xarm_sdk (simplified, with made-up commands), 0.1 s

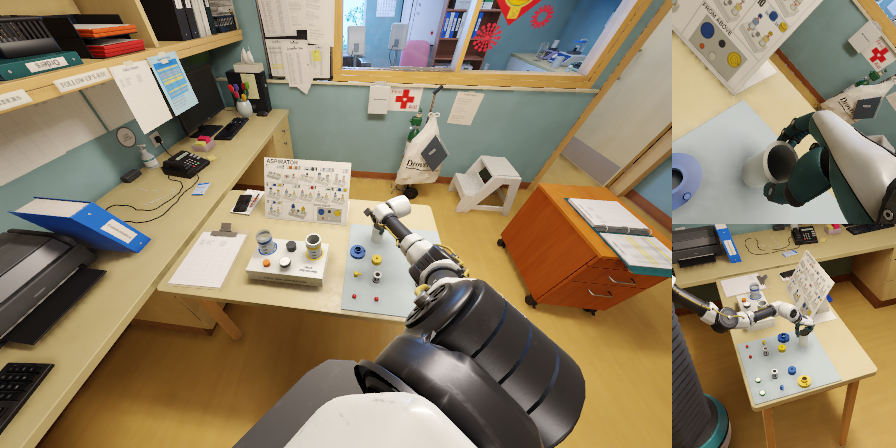R 426 -663 858, 0 0 -100, 82 -58 0, 51, tips 15 10 125, 24 76 126, 6 76 126, -10 40 66, -21 39 60. Base. Head -43 45. Camera 50 -62 1561, 52 -48 -71, -68 -73 0
arm.set_servo_cartesian([426.4, -662.8, 858.1, -179.8, 0.2, 54.8])
arm.set_gripper_position(454)
arm.move_thumb(15.2, 9.6, 124.7)
arm.move_index(24.0, 75.7, 125.7)
arm.move_middle(6.2, 75.9, 125.8)
arm.move_ring(-9.9, 40.0, 66.0)
arm.move_little(-21.4, 38.7, 59.7)
base.move(0.0, 0.0, 0.0)
head.move(-42.8, 45.1)

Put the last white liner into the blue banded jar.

arm.set_servo_cartesian([426.0, -662.9, 859.1, -179.8, 0.2, 54.8])
arm.set_gripper_position(428)
arm.move_thumb(15.2, 11.6, 124.2)
arm.move_index(24.0, 72.2, 125.2)
arm.move_middle(6.2, 74.5, 125.1)
arm.move_ring(-9.9, 40.0, 65.8)
arm.move_little(-21.2, 38.6, 59.8)
base.move(0.1, 0.0, 0.0)
